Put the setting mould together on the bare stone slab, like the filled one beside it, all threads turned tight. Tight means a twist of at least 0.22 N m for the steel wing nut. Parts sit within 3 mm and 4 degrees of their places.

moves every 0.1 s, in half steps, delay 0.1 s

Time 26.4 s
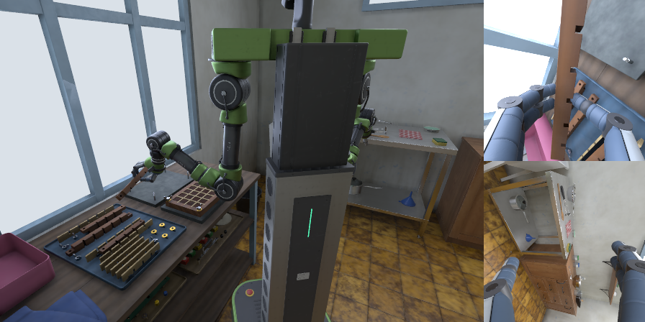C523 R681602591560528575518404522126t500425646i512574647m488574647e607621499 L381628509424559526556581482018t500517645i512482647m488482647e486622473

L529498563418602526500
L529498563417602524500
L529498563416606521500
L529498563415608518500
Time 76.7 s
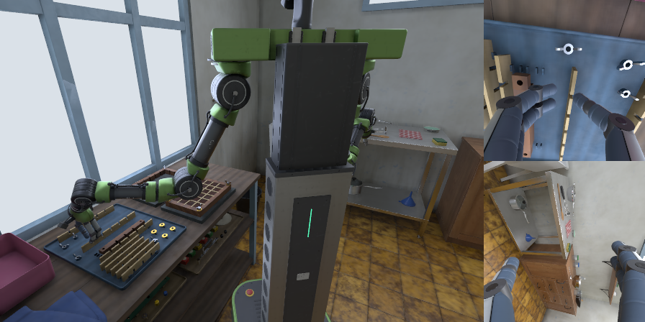C523 R680601591560528575517404522126t500425646i512574647m488574647e607621499 L354661445499600504409497541028t500523646i512478646m488479647e456615461

L617500557503504517500
L595504547503504513500
L564508529
L535508515501500503500
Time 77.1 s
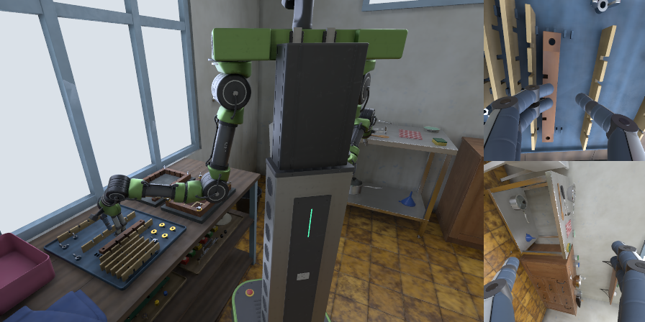C523 R681602591560528575518404522126t500425646i512574647m488574647e607621499 L372661455490599505410488543031t500525646i512477647m488477647e476621468

hold
hold
hold
hold
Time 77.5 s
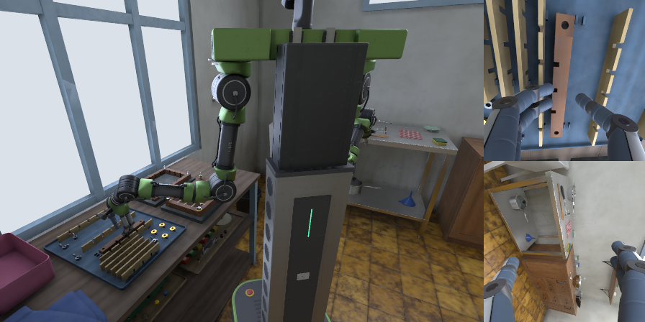C523 R681602591560528575518404522126t500425646i512574647m488574647e607621499 L374662456489599505410488543031t500525646i512477647m488477647e479621468

L501500498
hold
L499502497
hold
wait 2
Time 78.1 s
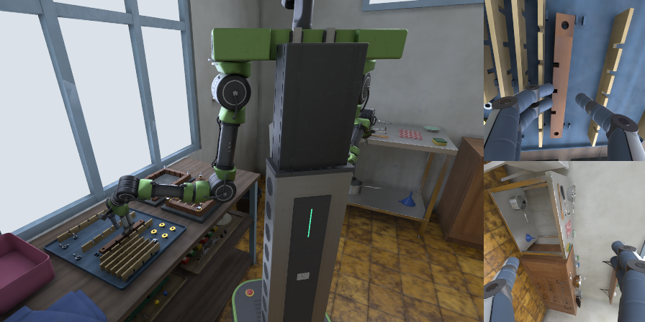C523 R681602591560528575517404522126t500425646i512574647m488574647e607621499 L374662456489599505410488543031t500525646i512477647m488477647e478621468

L500508500501500503500
L498516499
L500520500
L501516498
L501510498
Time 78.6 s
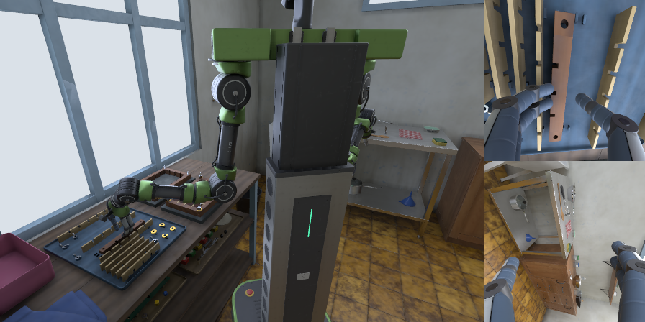C523 R681602591560528575518404522126t500425646i512574647m488574647e607621499 L374665456488599505411487543031t500525646i512477647m488477647e479621468

L498504499
L492502503
L486500506
L480500508
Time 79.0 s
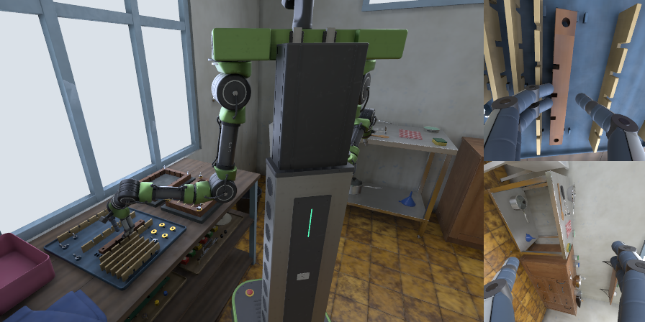C523 R681602591560528575518404522126t500425646i512574647m488574647e607621499 L373666456488599505411487543031t500525646i512477646m488477647e478621468

L478500509
L477500511
L479498510
L486498506
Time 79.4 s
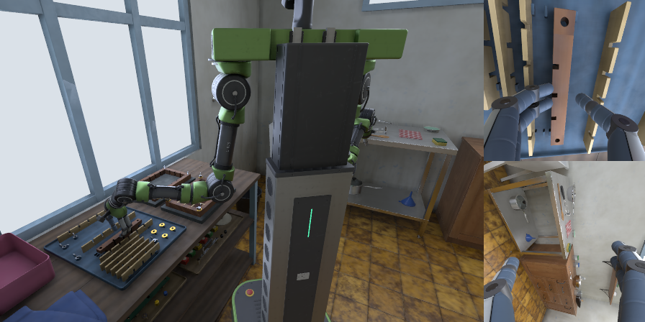C523 R681602591560528575518404522126t500425646i512574647m488574647e607621499 L370666458488599505411487543031t500525646i512476646m488476647e475621468

L492498503
L497492501
L501484498499500497500
L505482498495500488500
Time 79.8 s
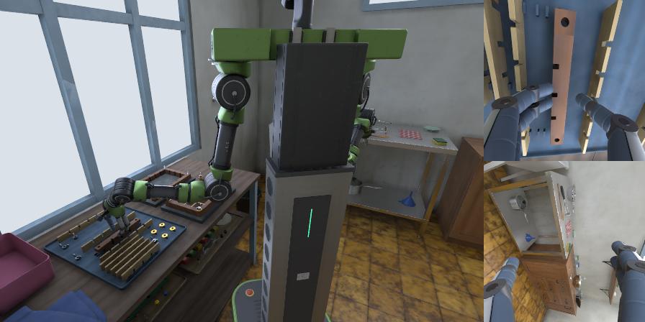C523 R681602591560528575517404522126t500425646i512574647m488574647e607621499 L368665459488599505410487543031t500525646i512476647m488476647e474621468

L509486495489500477500
L506492496490500479500
hold
hold
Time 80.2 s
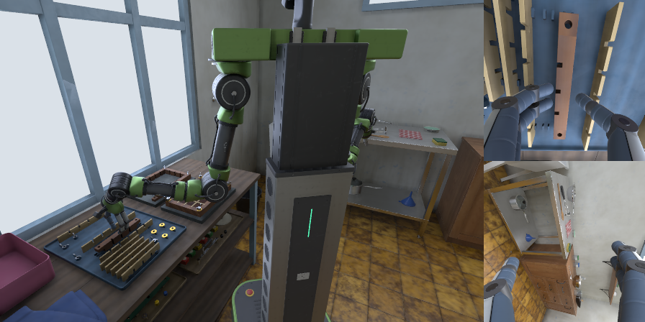C523 R681602591560528575517404522126t500425646i512574647m488574647e607621499 L369663458498600501410498543031t500525646i512476647m488476647e470620467

hold
hold
hold
L499506497500498500500
L498514499
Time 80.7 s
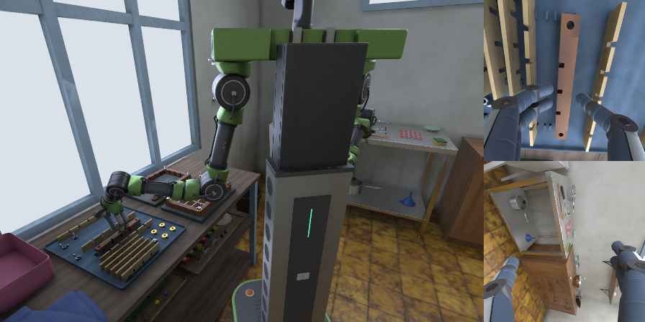C523 R681602591560528575518404522126t500425646i512574647m488574647e607621499 L370663458499600500410499543031t500525646i512476647m488476647e470620467

L498520499501498498500
L500524500
L501526498
L501528498
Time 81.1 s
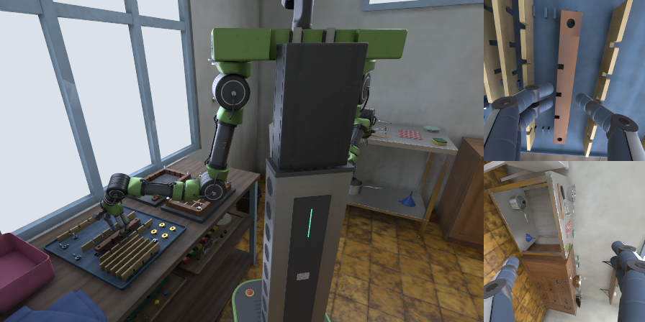C523 R681602591560528575517404522126t500425646i512574647m488574647e607621499 L369666458500600500409500542031t500525646i512476647m488476647e469620467

L501522498
L501516498
hold
hold
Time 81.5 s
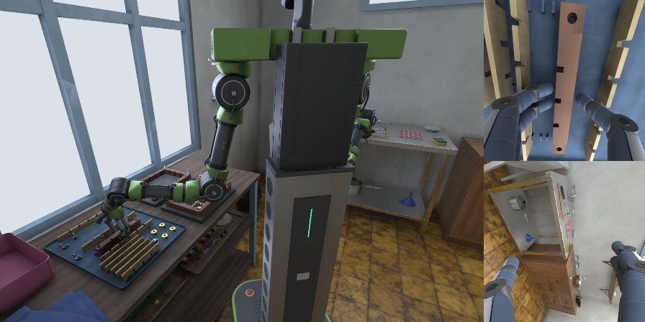C523 R681602591560528575517404522126t500425646i512574647m488574647e607621499 L369670458500600500409500542031t500525646i512476647m488476647e470620467

hold
Lt500495500i500504500m500504500
Lt500494500i500505500m500505500
Lm500505500
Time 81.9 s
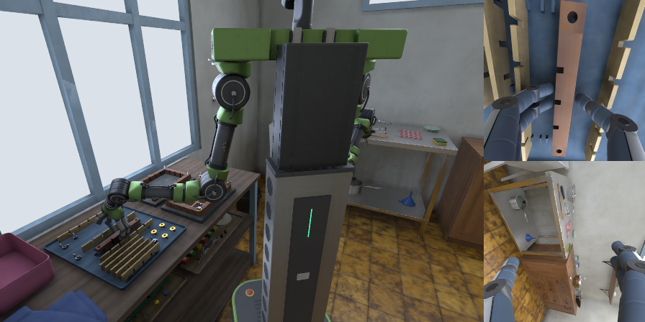C523 R681602591560528575517404522126t500425646i512574647m488574647e607621499 L369670458500600500409500542025t500521646i512479647m488479647e470620467

Lt500494500i500505500m500505500
Lt500497500i500502500m500501500
Lt500495498i500503499m500504499
Lt500490495i500507497m500507497
Lt500486494i500510496m500511496
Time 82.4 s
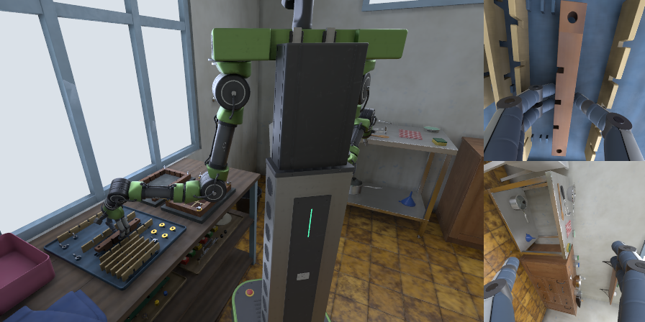C523 R681602591560528575517404522126t500425646i512574647m488574647e607621499 L369670458500600500409500542021t500518646i512481647m488481647e470620467

L500498500t500488495
L500494500t500488496i500510497
L500488500
L501484498
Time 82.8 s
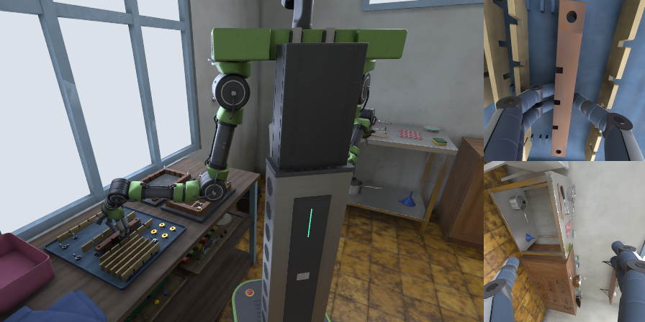C523 R681602591560528575517404522126t500425646i512574647m488574647e607621499 L369670458500600500409500542019t500517645i512481646m488481647e470620467

L501484498
L501488498
hold
hold
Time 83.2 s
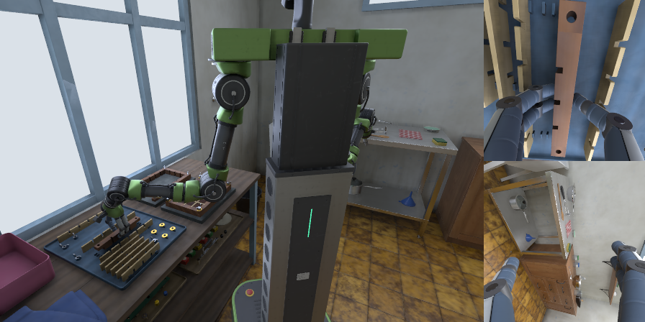C523 R681602591560528575517404522126t500425646i512574647m488574647e607621499 L369668458500600500409500542019t500517645i512481646m488481647e470620467

hold
L501488503500508500500
L502472510499518502500
L502444523495542511500
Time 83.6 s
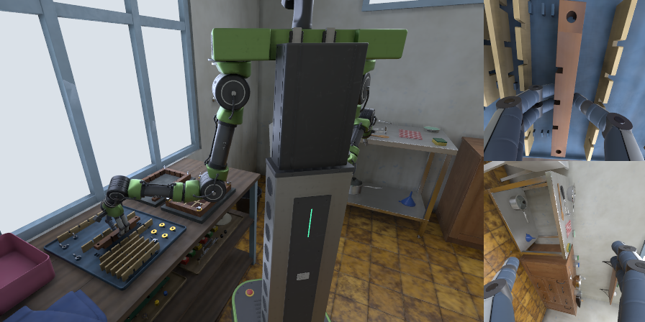C523 R681602591560528575517404522126t500425646i512574647m488574647e607621499 L369666459500600500411500546019t500517645i512481646m488481647e469620467

L501416538492568521500
L502394555485596531500
L503388566477618538500
L503404575469630540500
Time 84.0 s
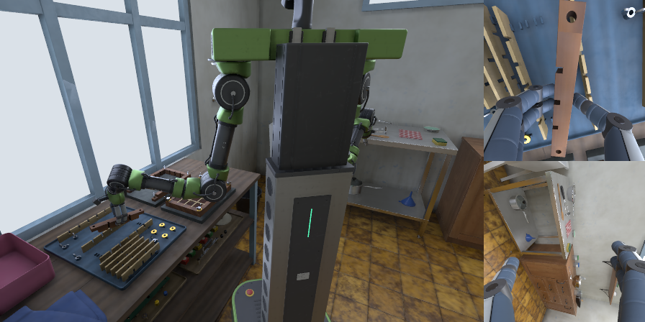C523 R681602591560528575517404522126t500425646i512574647m488574647e607621499 L369651467484599496442494581019t500517645i512481646m488481647e470620468

L501428579462636541500
L501458580456636541500
L501480580450636542500
L501494580446632542500
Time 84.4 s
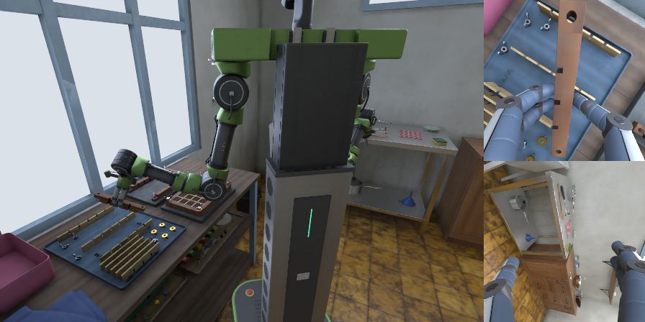C523 R681602591560528575517404522126t500425646i512574647m488574647e607621499 L368642480457590495516513598019t500517645i512481646m488481647e470620470

L501500579441628542500
L501500579438624541500
L501500579435622537500
L500500578431620535500
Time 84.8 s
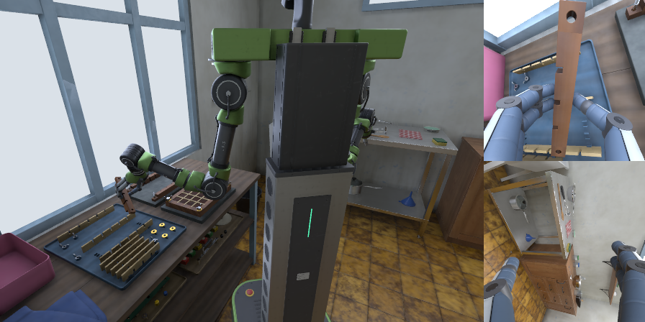C523 R681602591560528575517404522126t500425646i512574647m488574647e607621499 L367642493436577505566552554019t500517645i512481646m488481647e472620473

L500500578430616533500
L497500579429614527500
L497498579426614519500
L497498579423614516500
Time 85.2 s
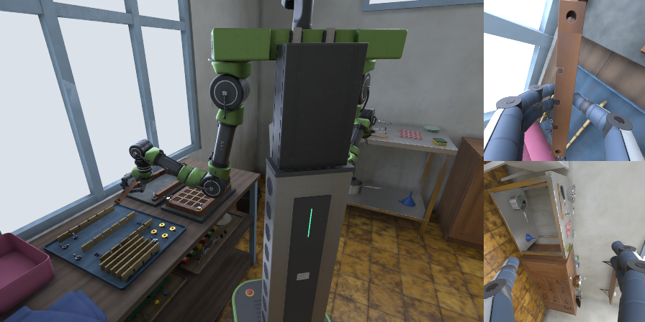C523 R681602591560528575518404522126t500425646i512574647m488574647e607621499 L367642507432570520567571480019t500517645i512481646m488481647e471620477

L498496577422614513500
L496496576423616511500
L495496578422618509500
L495496578423620502500
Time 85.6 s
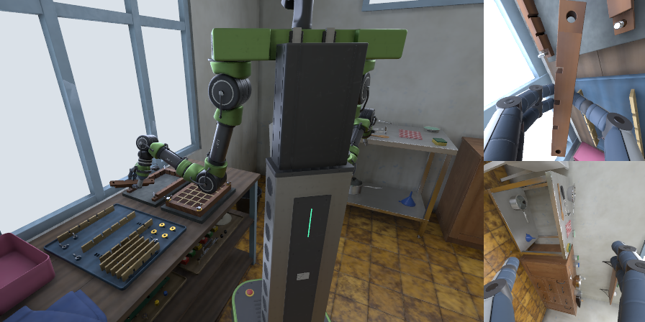C523 R681602591560528575517404522126t500425646i512574647m488574647e607621499 L366642520443577529527551418019t500517645i512481646m488481647e466618483

L494498575424618496500
L494506566432608489500
L495518555440594482500
L497536538452568474500
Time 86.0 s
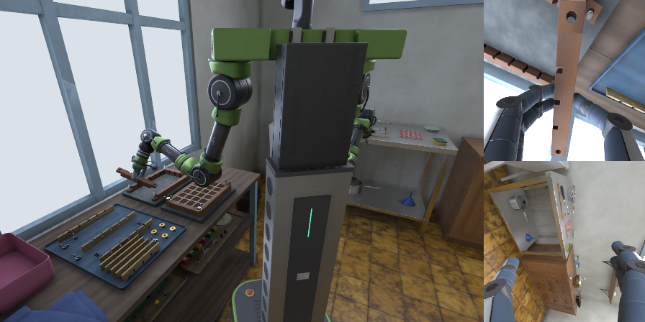C523 R681602591560528575517404522126t500425646i512574647m488574647e607621499 L365643532466591524470514406019t500517645i512481646m488481647e459615491

L497552525462544468500
L496560512469522463500
L496558507474510463500
L499546502478504467500
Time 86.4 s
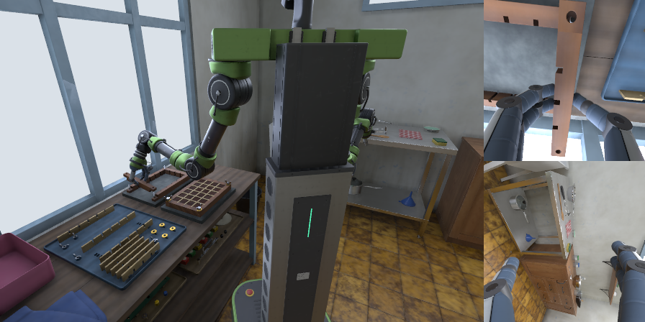C523 R681602591560528575517404522126t500425646i512574647m488574647e607621499 L365653535489599510453503412019t500517645i512481646m488481647e450609498

L500530500484500474500
L501514498490500484500
hold
Lt500489496i500511496m500512496
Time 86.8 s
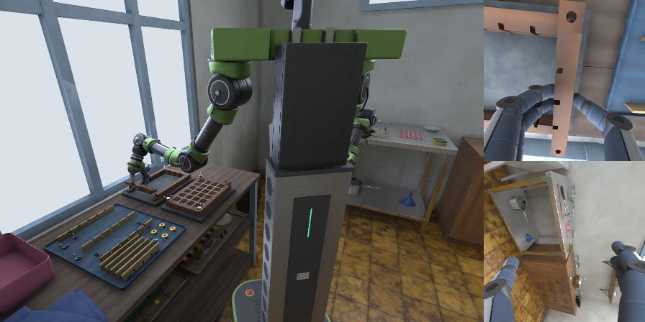C523 R680602591560528575517404522126t500425646i512574647m488574647e607621499 L365657535501600502453502412019t500517645i512481646m488481647e444605502

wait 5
L503496499
hold
hold
hold
L499498497499500502500
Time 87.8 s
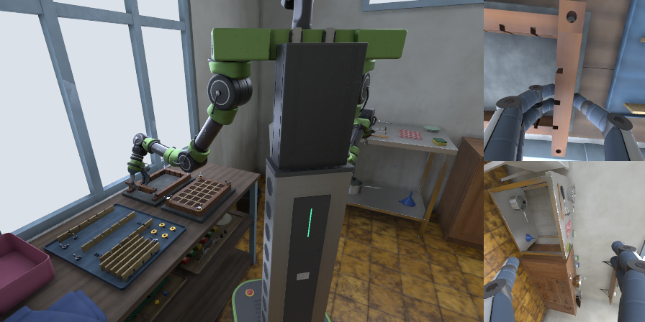C523 R681602591560528575517404522126t500425646i512574647m488574647e607621499 L365657535501600502453502412019t500517645i512481646m488481647e444605502

L497500496
L499504497
L499506497
L501506498
L501506498
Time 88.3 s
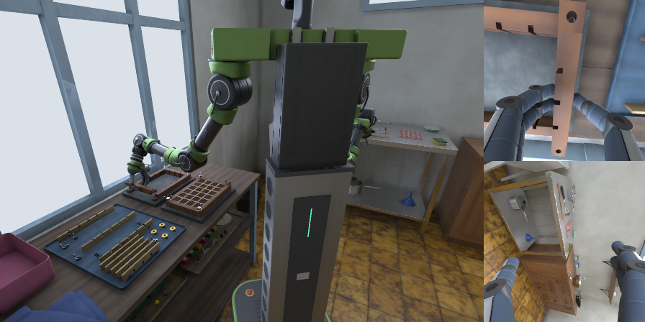C523 R680602591560528575517404522126t500425646i512574647m488574647e607621499 L364658535500600502453502412019t500517645i512481646m488481647e444605502

hold
hold
hold
hold
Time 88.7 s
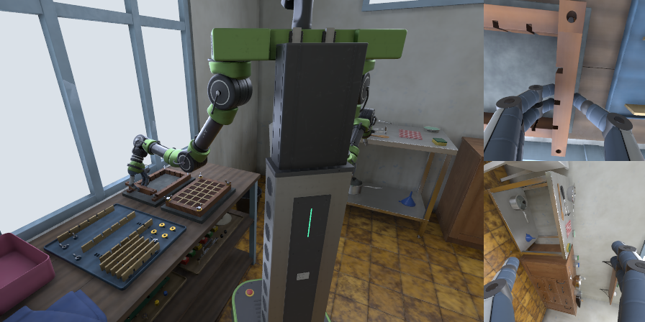C523 R680602591560528575517404522126t500425646i512574647m488574647e607621499 L364659535500600502453502412019t500517645i512481646m488481647e444605502

L501508498
L501518498499500502500
L501520498
L503514499
L503510499
